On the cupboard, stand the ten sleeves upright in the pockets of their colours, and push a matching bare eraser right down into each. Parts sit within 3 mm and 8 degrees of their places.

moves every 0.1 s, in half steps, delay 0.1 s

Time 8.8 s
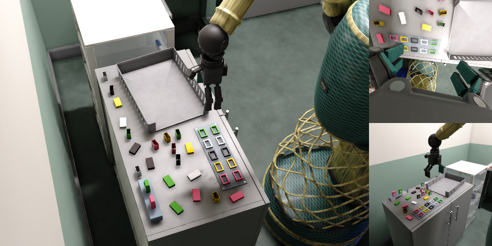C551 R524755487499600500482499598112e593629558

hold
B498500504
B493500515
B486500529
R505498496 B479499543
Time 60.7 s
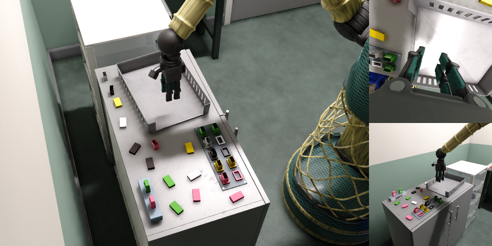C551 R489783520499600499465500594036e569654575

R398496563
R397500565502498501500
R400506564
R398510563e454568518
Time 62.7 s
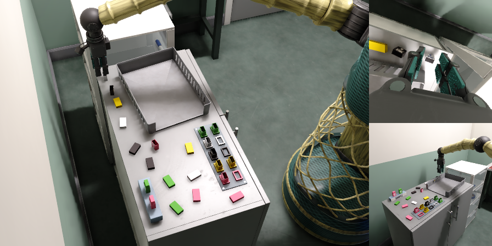C551 R421796561499600500464500593036e537709579

R502498496
hold
hold
R500514500500512500500
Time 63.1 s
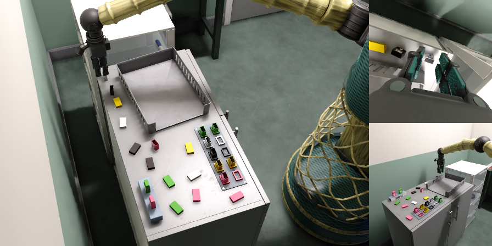C551 R421796561499600500464500593036e537708579

R499530502500522500500
R500534500500516500500
R501526498
R501514498
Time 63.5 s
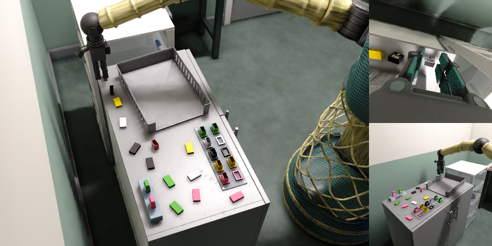C551 R421802561499600500473500596036e536711578

R501504498
hold
R503498499500500500487
hold
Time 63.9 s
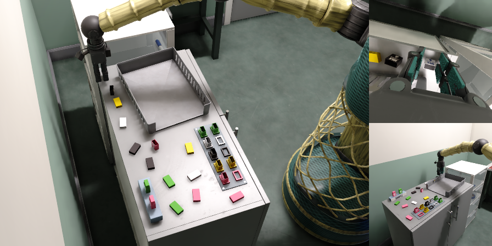C551 R421804560499600500474500596036e536713578

hold
hold
hold
hold
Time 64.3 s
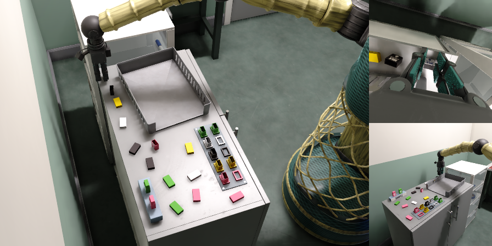C551 R421804561499600500474500596025e536713578

hold
hold
R502496501
hold
R502498501
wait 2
R501478498
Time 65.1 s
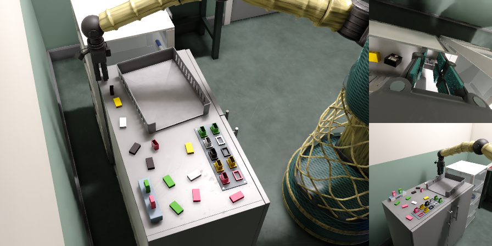C551 R421804561499600500474500596025e536713578

R504456497
R515440490
R531434480
R552430462500498500500e533412520
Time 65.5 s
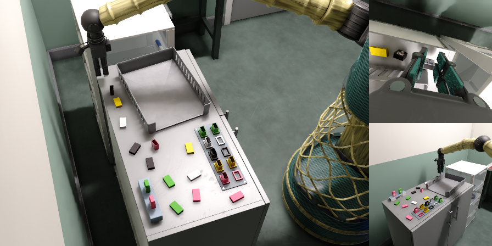C551 R423795560499600500474500596025e538707579

R573434448
R584442441
R589452436
R590464435501498498500
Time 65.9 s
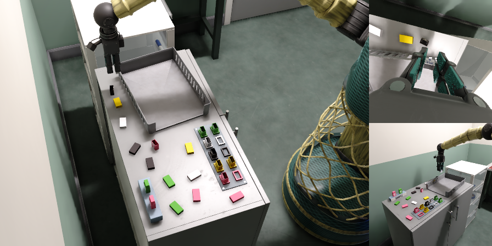C551 R439782549498600500473500596025e546686582

R591474436
R591484436499498497500e541438495
R590488435e538446493
R590496435e536450483
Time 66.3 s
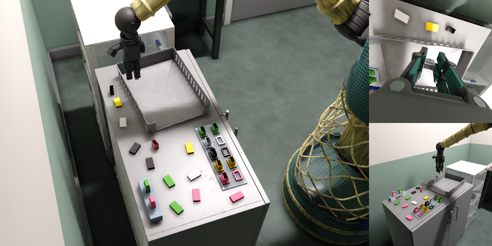C551 R459777535498600500472500596025e557669581

R590500435501498498500e536454476
R591506433
R590508435498498499500
R589512436498498499500
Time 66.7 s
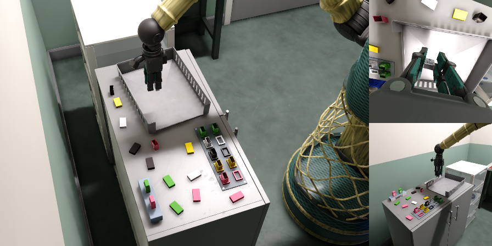C551 R479778521498600500471499596025e565658576

R589514436
R590520435501498498500e524476463
R588522434e523480462
R588524438498498499500e524482456
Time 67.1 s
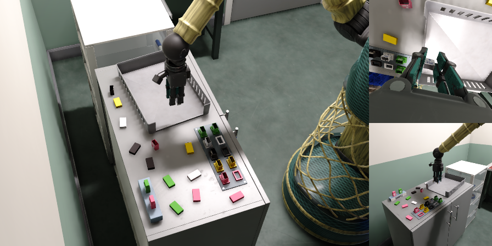C551 R498782508498600500469499595025e572651568

R588526438498498499500e526482451
R589528436e524486447
R589532436e521490443
R586534437500498500500
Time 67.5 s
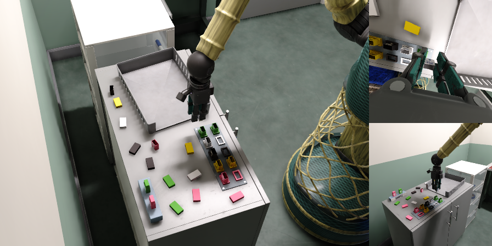C551 R518788494498600500468500595025e578647556

R579536442
R562538456
R540536472
R519522485
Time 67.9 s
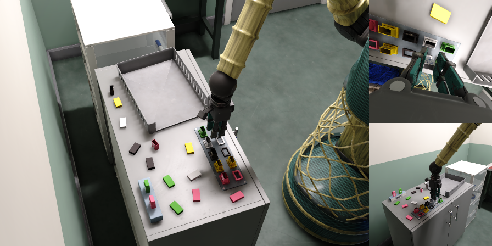C551 R533796483498600500467499595025e583646542

R506508497
hold
hold
hold
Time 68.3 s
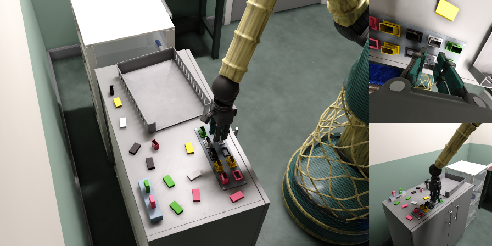C551 R535798482498600500467499595025e583647540

hold
R500500500
hold
R498500499
hold
R500500500
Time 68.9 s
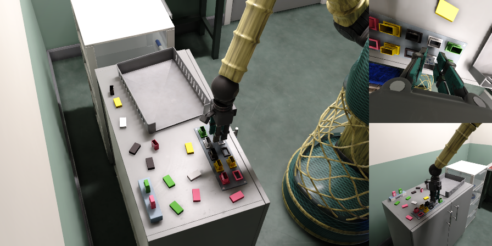C551 R534798482498600500467500595025e583647540

hold
R500504500500498500500
R500510500
R500512500
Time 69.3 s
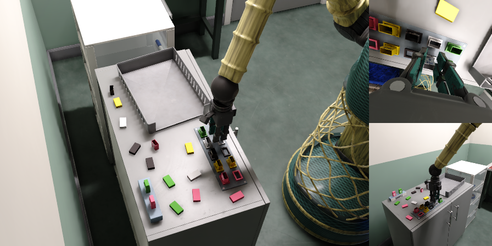C551 R534799482498600500467500594025e582647540

R501512498
R501512498
R500512500
R500512500
